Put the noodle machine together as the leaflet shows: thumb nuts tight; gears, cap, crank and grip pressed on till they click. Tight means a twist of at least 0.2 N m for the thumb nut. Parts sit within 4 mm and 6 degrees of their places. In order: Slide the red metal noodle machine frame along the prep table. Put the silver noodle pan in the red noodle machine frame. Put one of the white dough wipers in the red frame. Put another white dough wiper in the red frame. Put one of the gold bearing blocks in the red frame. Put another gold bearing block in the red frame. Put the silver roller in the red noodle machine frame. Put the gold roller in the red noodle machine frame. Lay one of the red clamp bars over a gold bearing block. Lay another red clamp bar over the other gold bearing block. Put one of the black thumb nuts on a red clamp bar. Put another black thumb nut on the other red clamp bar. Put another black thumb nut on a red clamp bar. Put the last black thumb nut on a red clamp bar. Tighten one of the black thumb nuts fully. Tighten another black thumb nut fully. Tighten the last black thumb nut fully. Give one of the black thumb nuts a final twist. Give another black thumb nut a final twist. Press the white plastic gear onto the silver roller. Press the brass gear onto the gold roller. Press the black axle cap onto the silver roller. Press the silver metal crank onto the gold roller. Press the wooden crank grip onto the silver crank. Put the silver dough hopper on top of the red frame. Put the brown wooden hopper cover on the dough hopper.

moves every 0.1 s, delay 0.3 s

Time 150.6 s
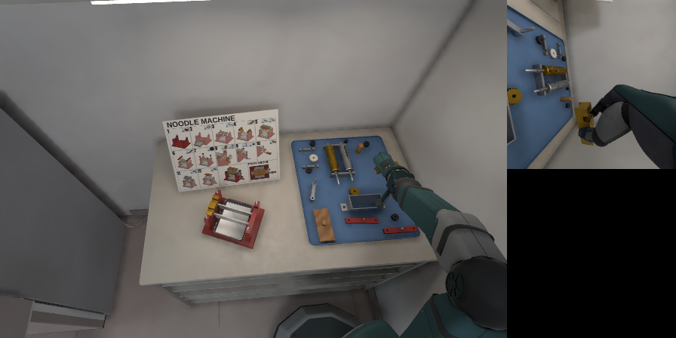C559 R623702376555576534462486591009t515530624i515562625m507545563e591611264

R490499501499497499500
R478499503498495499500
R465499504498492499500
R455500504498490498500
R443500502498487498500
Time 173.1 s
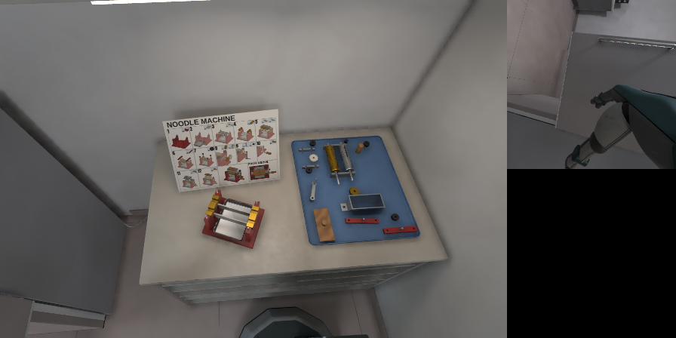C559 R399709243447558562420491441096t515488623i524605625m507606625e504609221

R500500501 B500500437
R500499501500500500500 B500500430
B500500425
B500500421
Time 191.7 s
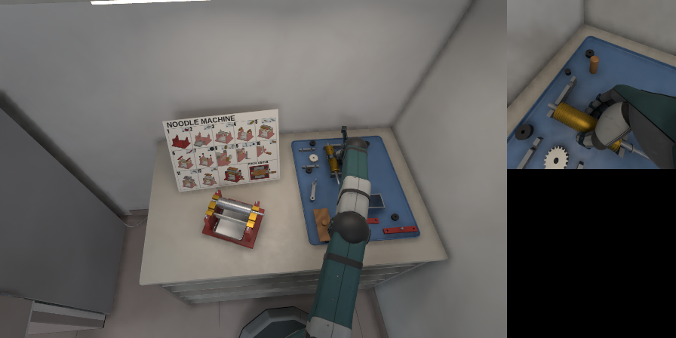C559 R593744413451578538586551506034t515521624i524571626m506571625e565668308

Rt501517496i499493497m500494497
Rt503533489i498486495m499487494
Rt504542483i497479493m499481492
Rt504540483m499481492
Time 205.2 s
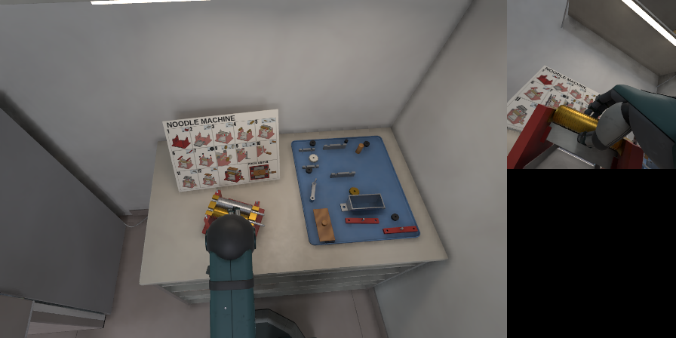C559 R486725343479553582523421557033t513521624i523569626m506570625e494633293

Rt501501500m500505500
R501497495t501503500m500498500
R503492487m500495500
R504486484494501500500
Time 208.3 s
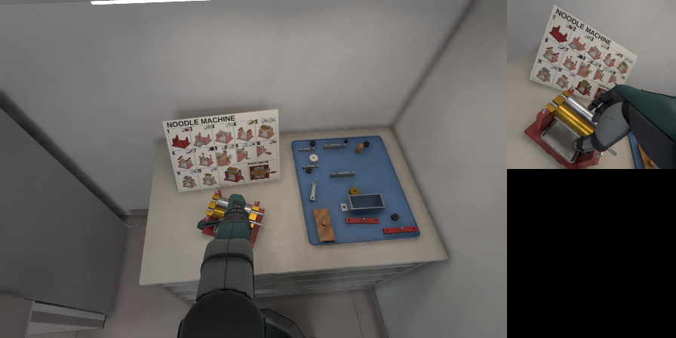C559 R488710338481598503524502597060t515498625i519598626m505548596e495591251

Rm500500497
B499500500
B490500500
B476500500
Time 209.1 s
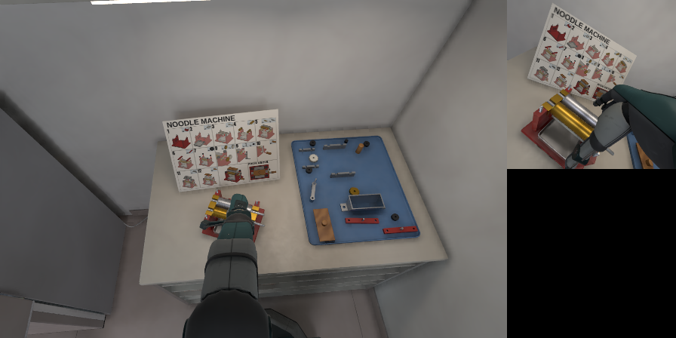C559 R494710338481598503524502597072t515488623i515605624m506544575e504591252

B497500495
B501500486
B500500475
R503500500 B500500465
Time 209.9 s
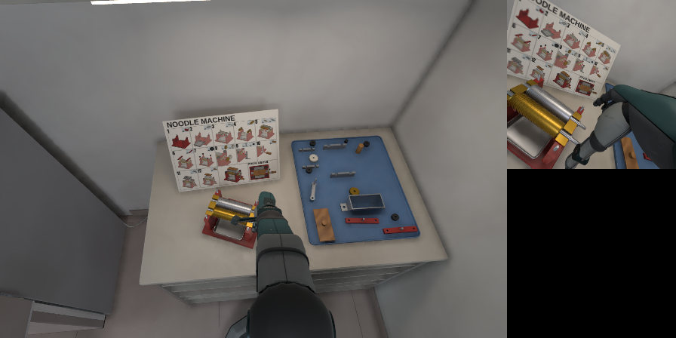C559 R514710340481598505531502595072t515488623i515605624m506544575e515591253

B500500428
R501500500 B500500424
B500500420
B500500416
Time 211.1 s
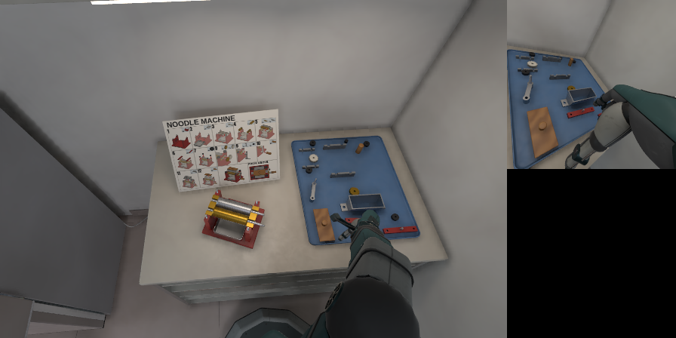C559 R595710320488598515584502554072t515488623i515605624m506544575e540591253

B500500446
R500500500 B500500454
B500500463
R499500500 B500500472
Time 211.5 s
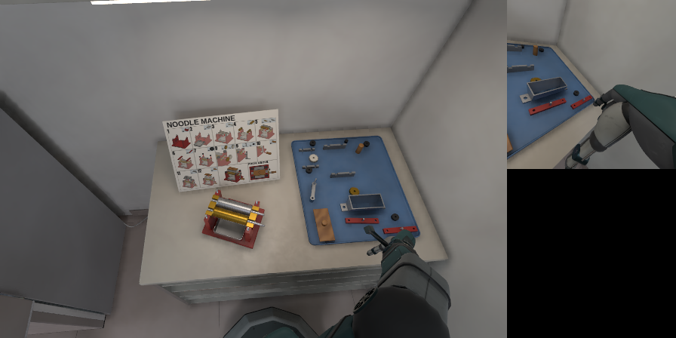C559 R612710306491598517593502538072t515488623i515605624m506544575e547591250

B500500482
R499500501
hold
hold
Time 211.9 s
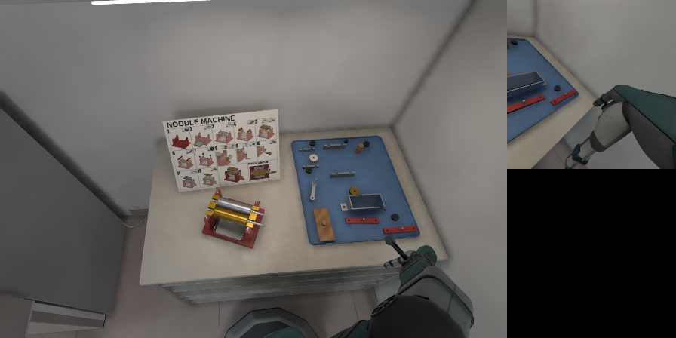C559 R619710299493598518595502530072t515488623i515605624m506544575e549591248

hold
R504503506504503499500t500504501i500496501 B500500500
R509508513509506497500t500506502i500494502
R514513522512508497500t500514503i500486503m500500498
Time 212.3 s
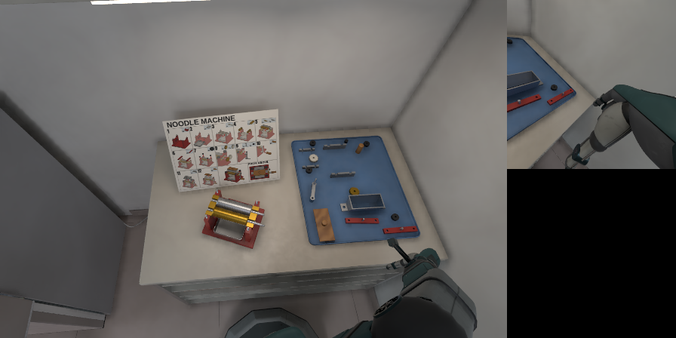C559 R620710299493598518596502529072t515488623i515605624m506544575e549591248

R518517528513507497500t500506501i500498500m500500499
R521523534515507496500i500500499
R522528539516507496500t500500499i500502499m500500501
R520530539516506497500t500501499i500499499
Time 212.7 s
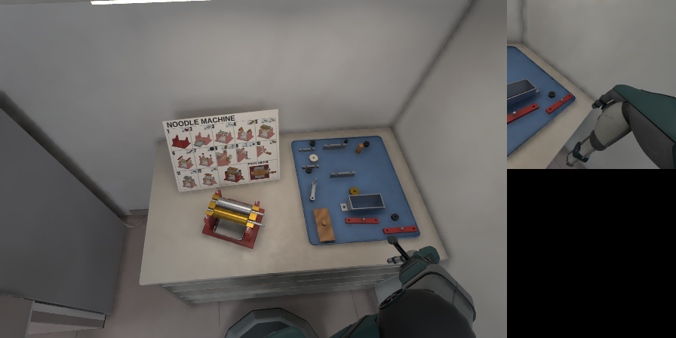C559 R625715307499595532598495520055t515498626i515593627m506544573e556595254

R518530536515505498500t500513501i500486501m500500499
R513529528513504498500t500501500i500499500m501500500
R508528521510503499500m500500501
R504523514507502499500m500500501
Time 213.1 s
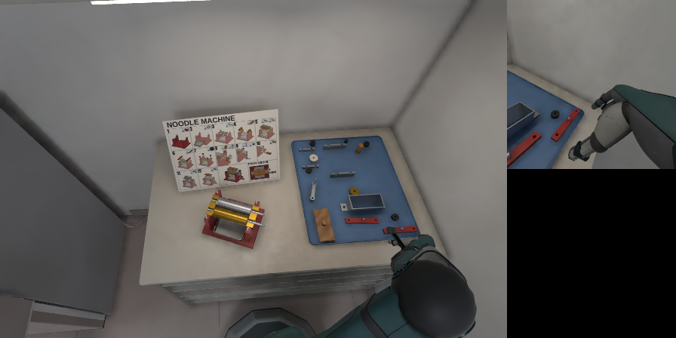C559 R633725322505587550599488510055t515499625i515594626m506544574e569609266

R502518508
R501510503
hold
hold
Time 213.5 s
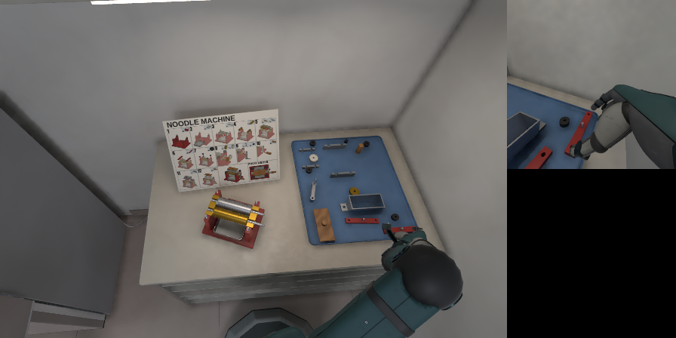C559 R636736331508580560599486505053t515500625i515594626m506544575e575620272

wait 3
R500499501
hold
R500499500
hold
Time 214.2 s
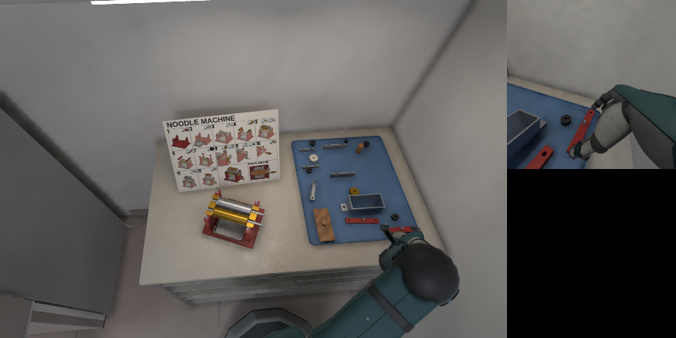C559 R636737331508580560599486505054t515500625i515594626m506544575e575621273

hold
R500507503501500500500
R500515505
R500521506
R500521506501500500500
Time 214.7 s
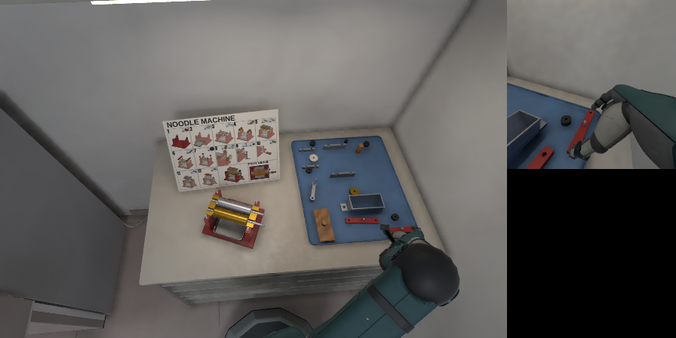C559 R637738332508579561599486505054t515500625i515594626m506544575e575622273

R500517506
R500513504500500500500
R501507502
R500502500500500500500
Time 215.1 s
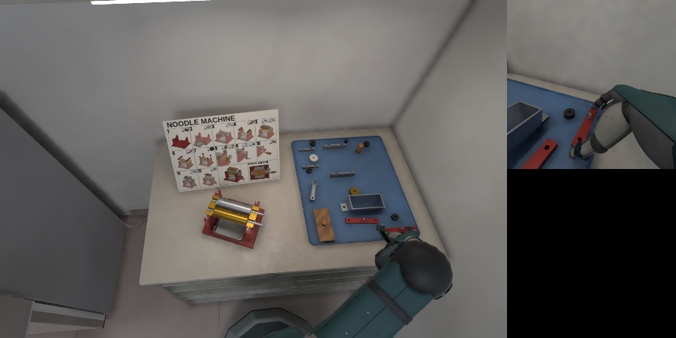C559 R637746334508579561599486505054t515500625i515594626m506544575e578629276

R500502500
Rt498503500i500497500
hold
Ri500497500
Rt498503500i500497500
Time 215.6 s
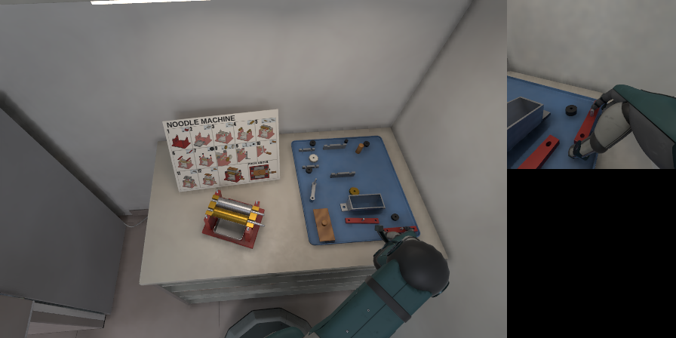C559 R637747335507578562599487505054t517500625i515594626m506544575e578630277

Rt498504500i500497500
Ri500497500
Rt498504500i500497500
Rt498504500i500497500
Ri500501500
Rt498504500
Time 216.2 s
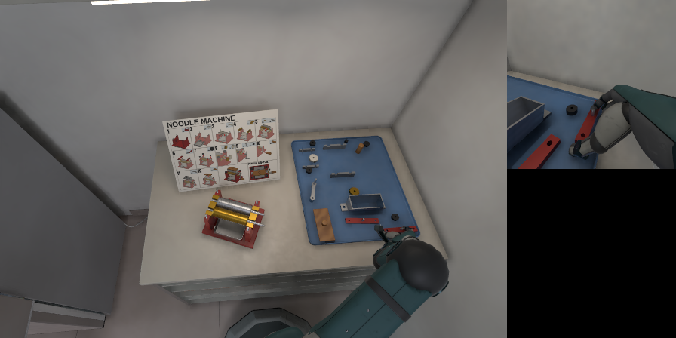C559 R636747335507579562599487505047t518504625i515587626m506544575e578630277

Rt498504500
Ri500502500
Rt497504500
Rt497504500
Rt497502500i500498500m500500499
Rt498506500i500493500m500500497
Rt498511500i500489500
Rt498513500i500489500m500500497
Rt498514499i501488499m500500497
Rm500500497
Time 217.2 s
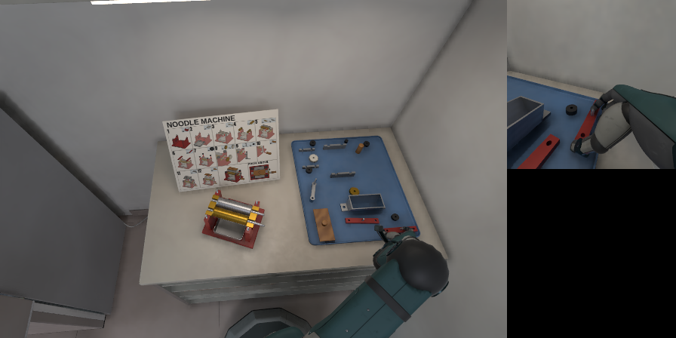C559 R636747335507578562599487505043t518507625i515586626m506544573e578630277

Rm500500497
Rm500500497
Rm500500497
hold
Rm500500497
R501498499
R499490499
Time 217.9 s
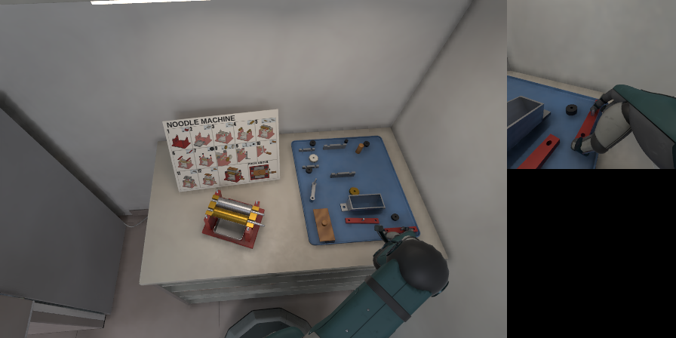C559 R636747335507579561599487505041t518509625i515585625m506544566e578630277

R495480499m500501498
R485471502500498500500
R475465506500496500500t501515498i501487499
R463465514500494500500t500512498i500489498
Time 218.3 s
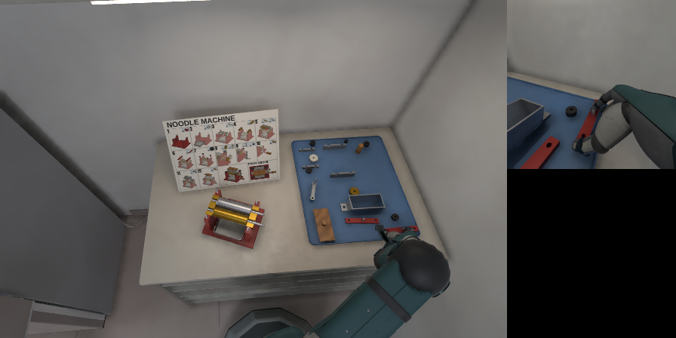C559 R636743334507578562599487505036t515512624i515582625m506544564e577627276

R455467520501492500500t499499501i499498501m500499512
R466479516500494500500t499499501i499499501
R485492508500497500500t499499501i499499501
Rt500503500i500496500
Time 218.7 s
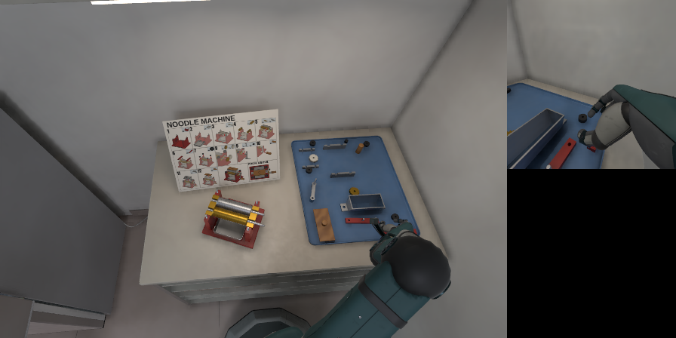C559 R622729339502578562598486513014t516527623i516568624m506544565e567614275

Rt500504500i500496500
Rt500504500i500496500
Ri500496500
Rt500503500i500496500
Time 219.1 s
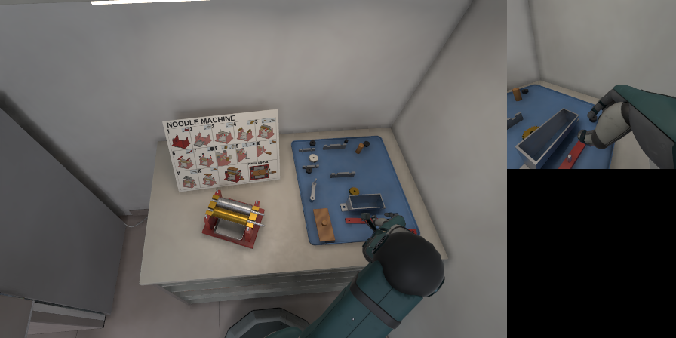C559 R618727341501578562598486516013t515527624i515566625m506544574e564612275

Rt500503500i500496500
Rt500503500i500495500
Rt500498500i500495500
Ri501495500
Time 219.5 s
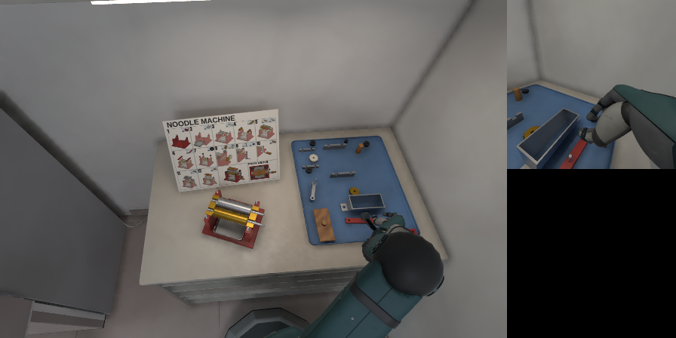C559 R618727341501578562598486516007t515531624i515562625m506544574e564612275

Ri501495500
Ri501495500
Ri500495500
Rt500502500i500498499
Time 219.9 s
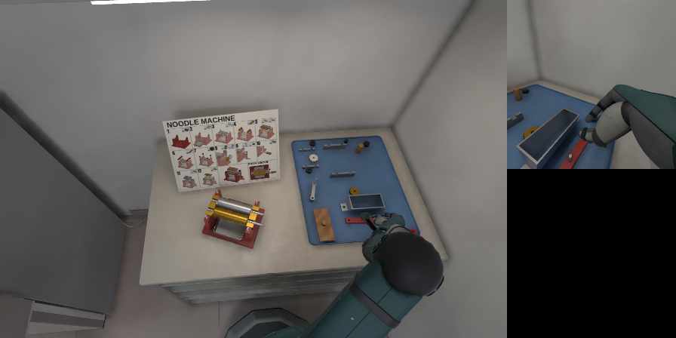C559 R618727341501578562598486516006t515529624i516556626m506544574e564612275

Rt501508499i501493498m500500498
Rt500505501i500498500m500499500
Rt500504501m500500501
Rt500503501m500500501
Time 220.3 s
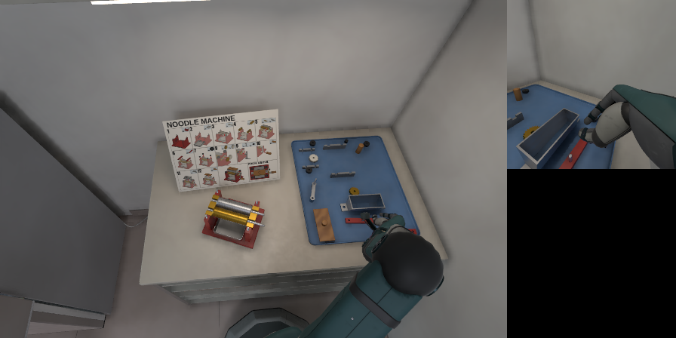C559 R618727341501578562598486516002t515531624i517551625m506544574e564612275

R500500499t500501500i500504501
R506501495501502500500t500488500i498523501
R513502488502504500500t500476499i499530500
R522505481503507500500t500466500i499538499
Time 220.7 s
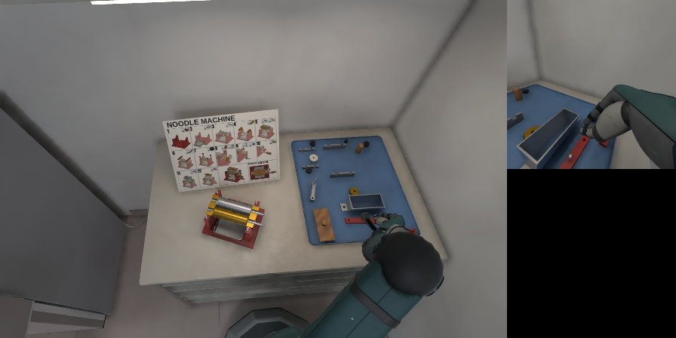C559 R618727341501578562598486516000t516535625i517551625m506544574e564612275

R528508475503509500500
R529512475503509500500
R526515478503508500500t500495499
R518518486502505500500
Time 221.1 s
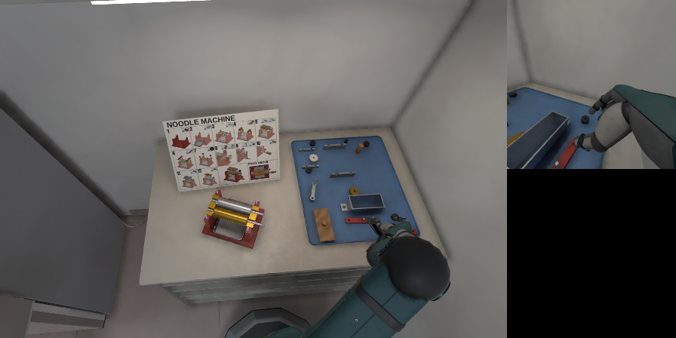C559 R626729334506576565599486507047t515504625i515590626m506544574e569614273

R510517496
R504512500501501499500
hold
R500501499500500500500
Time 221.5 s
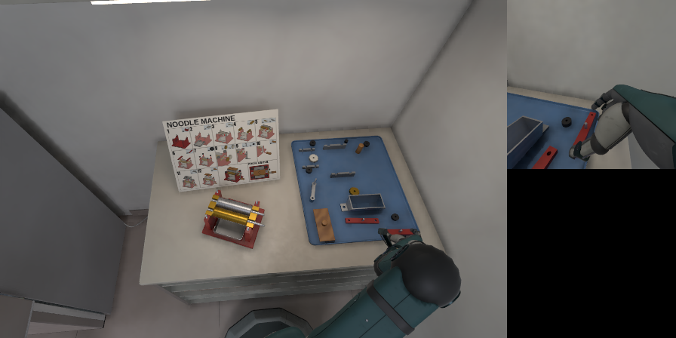C559 R634737329511574567599486499054t515500624i515594625m506544574e575621272

R500500500
hold
hold
R500505502
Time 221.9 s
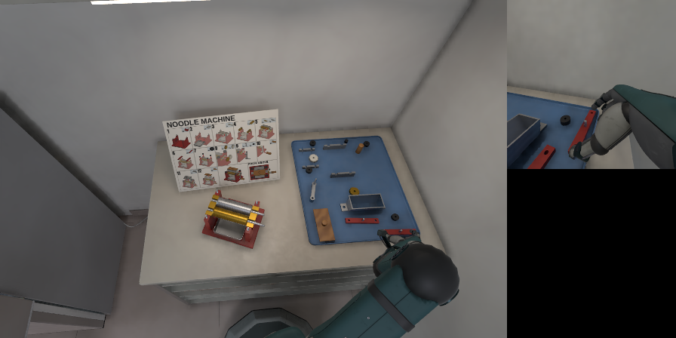C559 R635737329512573567599486498054t515499624i515594625m506544574e576622273

R501512505
R501518508501499500500
R501520508
R501518507
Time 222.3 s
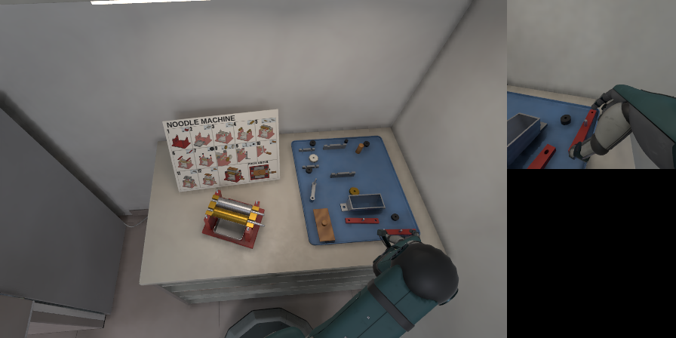C559 R635740330511573567599486499054t515499624i515594625m506544574e577624274

R501513505
R501508503500500501500
hold
R500502499500500500500t498500500
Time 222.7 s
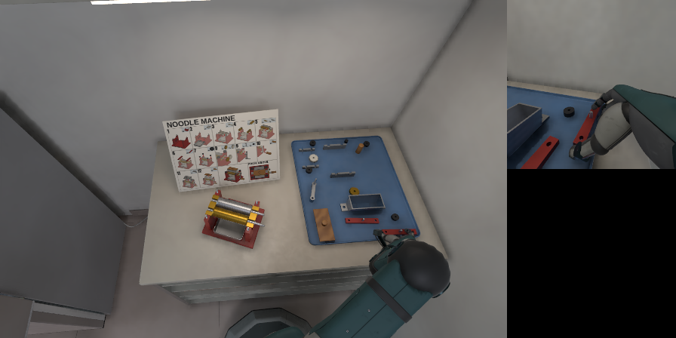C559 R635747333510573568599486500054t515499624i515594625m506544574e579631277

R500501499
hold
Rt497499500
Rt497499500
R500501498t496499500
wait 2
R500500498
Rt497503500i500496500
Rt498503500m500500499
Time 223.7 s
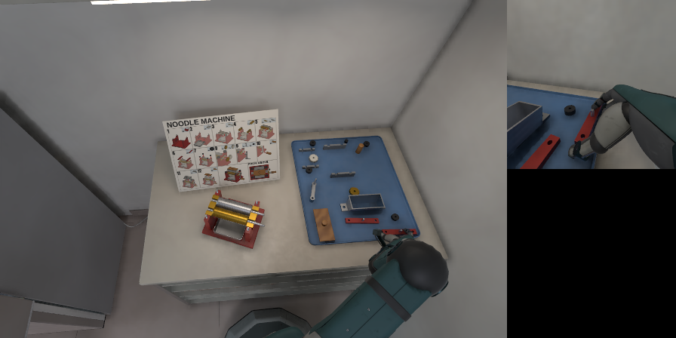C559 R635747333510573568599487499054t517500625i515594625m506544574e579632277

R500500499t499509501i500491501m500500497
Rt500514500i501487500
Rt500514500i501488500m500500497
Rm500500497
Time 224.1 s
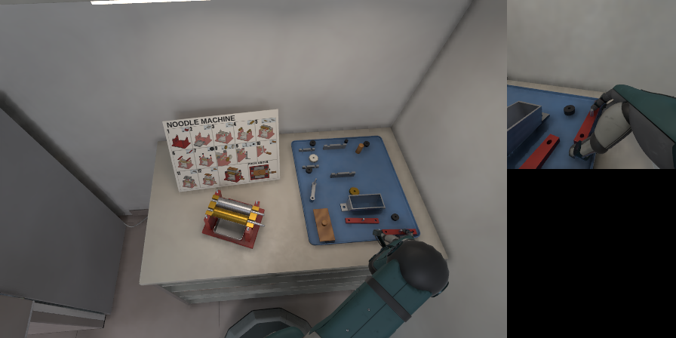C559 R635747333510573568599487499049t516502625i515589626m506544573e579631277

R501501500t499507500i500493500m500500497
Rt499505500i500496500m500500497
Rt499503500i500498500m500500497
Rt499502500i500499500
Rt499501500i500499500m500500499
Rt499502500i500498500m500500502
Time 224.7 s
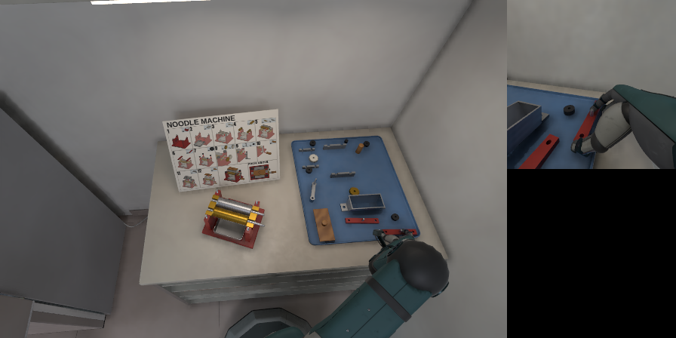C559 R635747333510573568599487499043t516507625i516586626m506544567e579632277

Rt499507500i500493500
Rt499512499i501488499m500500499
Rm500500497
R500500499t499513499i501487499
Rt498514499m500500497
Rm500501498
Rm500501498
hold
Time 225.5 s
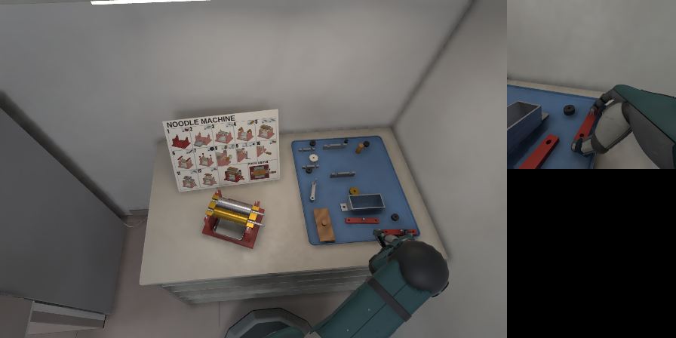C559 R635747333510573568599487499042t517508625i516585625m506544565e579632277

hold
R500498500
R500495500
R500492500
R501490500
R500490500t500513499i500487499
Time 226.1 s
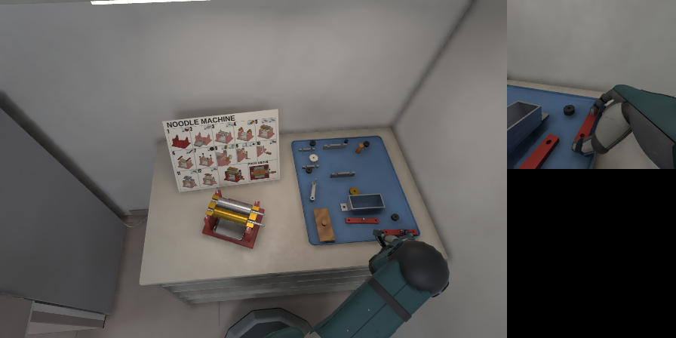C559 R635746333510573568599487499042t515508624i516585625m506545563e579631277

R500489500t501514499i500486499
R500492499t502514499
Rt502515498
hold
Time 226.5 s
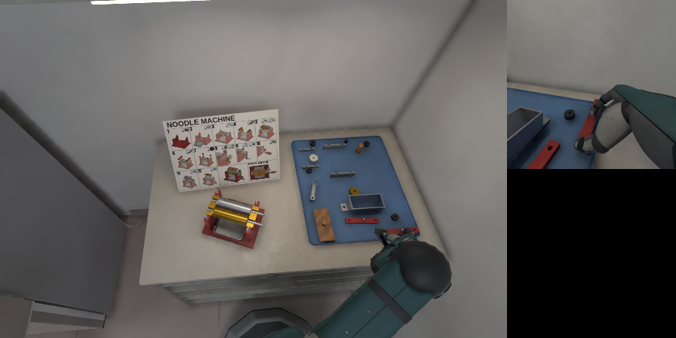C559 R635742333510573568599487499036t514511625i515580625m506545563e578628276

hold
R500497500t501508500i501494500
R500495500t500500501i500499500
R500495500t500497500i500502500
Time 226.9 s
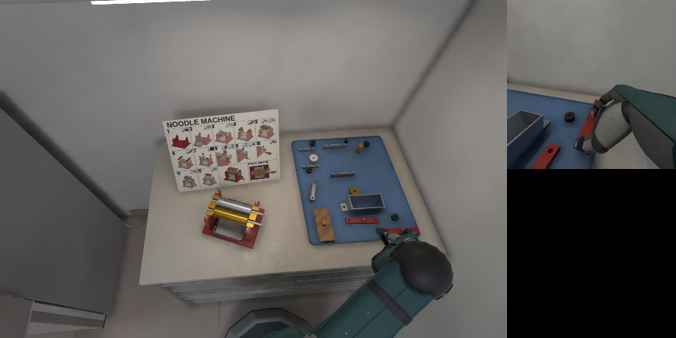C559 R635742333510573568599487499036t514511624i515580626m506545563e577627276

Rt500496500i500504500
Rt500490500i500512500m500499503
Rt500490500i500513500m500500506
Rm500500506
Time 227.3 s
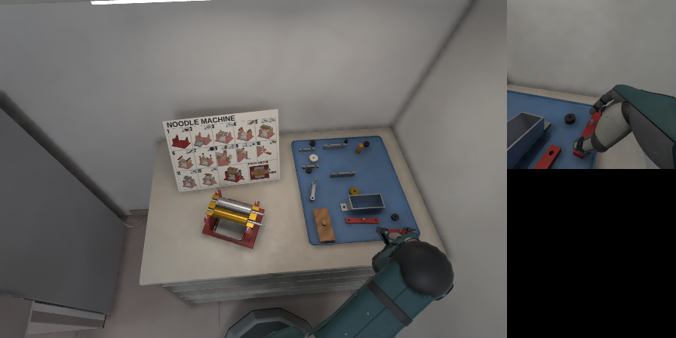C559 R635740333510573568599487499040t514508625i515583626m506545563e577626275

Rm500500506
R499501500501500500500m500499505
R498504500504501499500m500499504
R497508500507502499500
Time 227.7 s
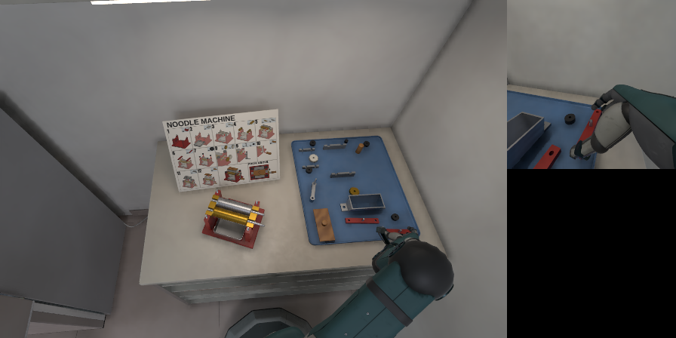C559 R635740333510573568599486499055t514499625i515594626m506544571e577626275

R498512500t501500500
R499513500502501500500m500500501
R500513500
R500511500
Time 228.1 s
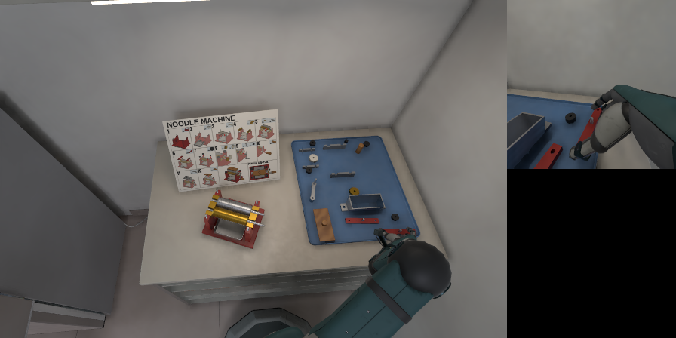C559 R635743333513568572599486496054t515499625i515594626m506543573e578630277

R500508500
R500505500
Rt498500499
Rt496500499
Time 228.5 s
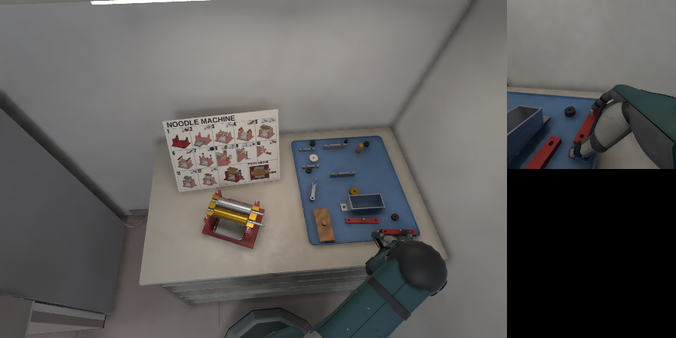C559 R635747333513568572599486496054t517499625i515594626m506543574e580634278

R501503499500500499500
Rt494499500
hold
Rt493500500
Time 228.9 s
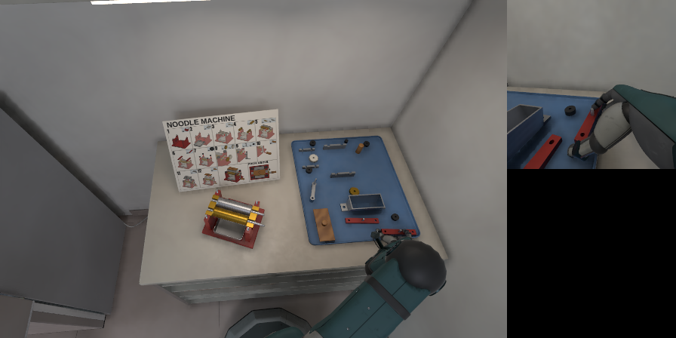C559 R634747333512568573599486496054t518500624i515594626m506543574e580634278

hold
Rt492499499
Rt495504500i501497500
R502504498t496505500i500497500
Rt497505500i500497500
Rt497505500i500497500
Rt496505500i500497500
Rt496506500i500497500
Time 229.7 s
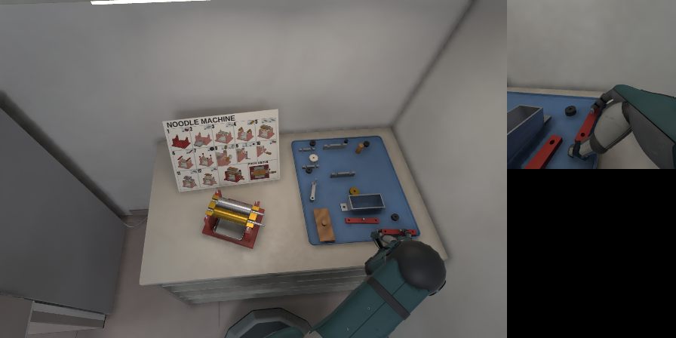C559 R634747333512567573599486496052t518501624i515592626m506543574e580634278

Rt496501500i500497500
Ri500496500
hold
Ri500496500
Ri500496500
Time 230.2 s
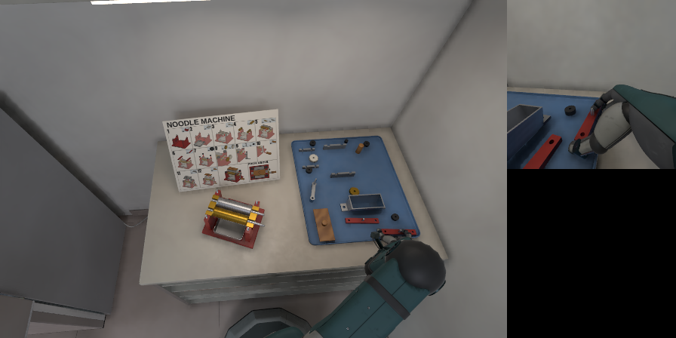C559 R635748333513567573599486496047t520503624i516586626m506543574e580634278

R500502499
Ri499496500
Rt496503500i500498500
Rt496508500i500494500m500500498
Rt496513500i500489499m500500497
Rt496514500i500487499m500500497
Rt497514500i501486499m500500497
Rt497515500m500500497
Ri501486499m500500497
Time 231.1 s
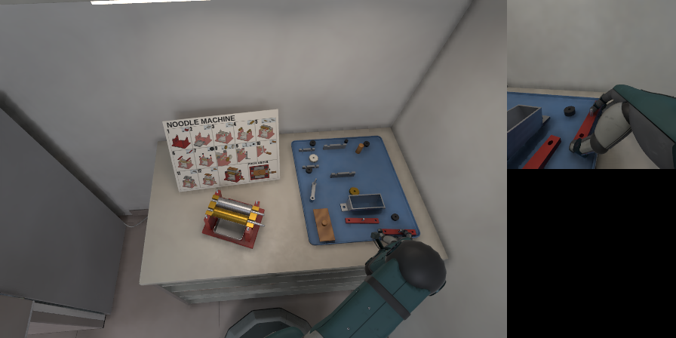C559 R635748333513567573599485496042t519506624i515584625m506543571e580634278

Rm500500497
hold
Rm500500497
hold
Rm500500497
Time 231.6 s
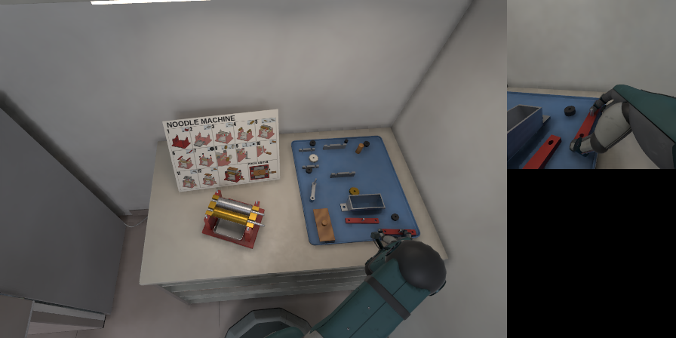C559 R635748333513567573599486496042t519507625i516584625m506543567e580634278

hold
R501501499
R501499499t498513499m500501499
R499496499
R497494500
R493494501501499500500
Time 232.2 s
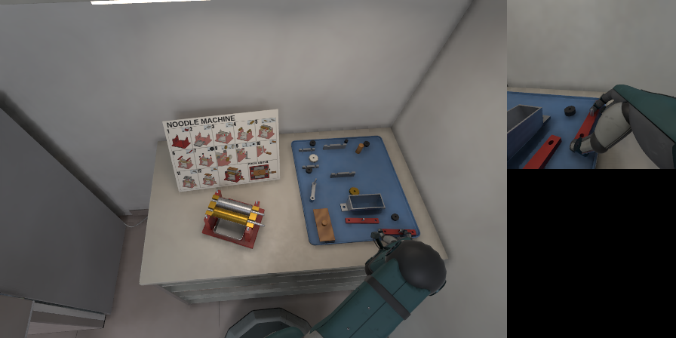C559 R635747333513568573599486496042t518507625i515584625m506544563e580634278

R489495503
R486497504501498501500t501514500m500501499
R485498504501498501500
R490500503
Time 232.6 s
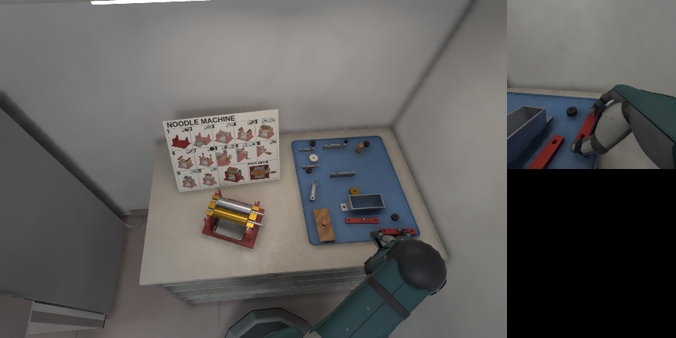C559 R631745334511567573599486497042t517506624i515583625m506544563e579632278

hold
hold
R499499500
hold
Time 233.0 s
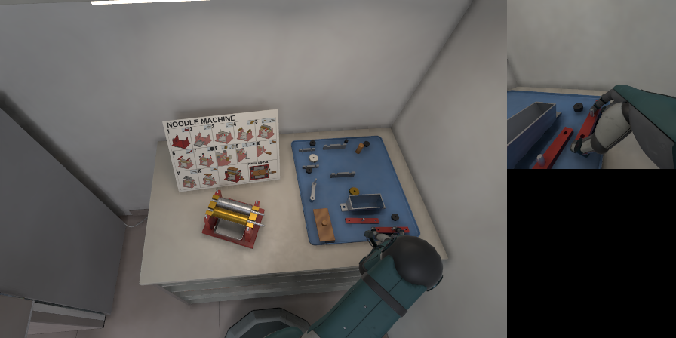C559 R628745335510567574599487498043t517506625i515583625m506545562e577631279

R498498500t502514499i500486499
R496497500
R494495499
R493495499501500500500
